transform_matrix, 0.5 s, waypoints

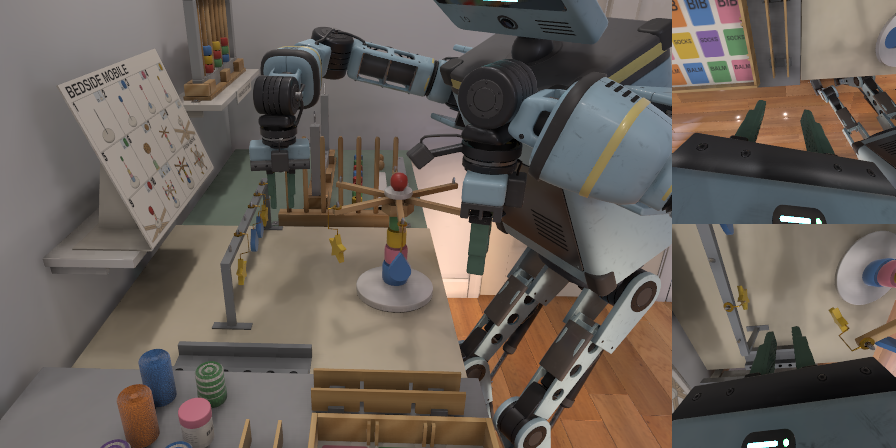R 555 -140 239, 1 0 -100, -96 27 0, 23. L 413 301 316, -1 0 -100, -65 -76 1, 50. Base. Camera 806 801 653, -33 -84 -43, -93 36 -1
right matrix: -0.272 -0.962 0.005 0.555 -0.962 0.272 0.003 -0.140 -0.004 -0.004 -1.000 0.239; gripper: 0.023
left matrix: 0.756 -0.655 -0.005 0.413 -0.655 -0.756 -0.004 0.301 -0.001 0.007 -1.000 0.316; gripper: 0.050
base: 0.000 0.000 0.000

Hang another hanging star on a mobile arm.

right matrix: -0.879 -0.476 0.003 0.585 -0.476 0.880 0.001 -0.167 -0.003 -0.001 -1.000 0.220
left matrix: 0.756 -0.655 -0.005 0.414 -0.655 -0.756 -0.004 0.301 -0.001 0.007 -1.000 0.316
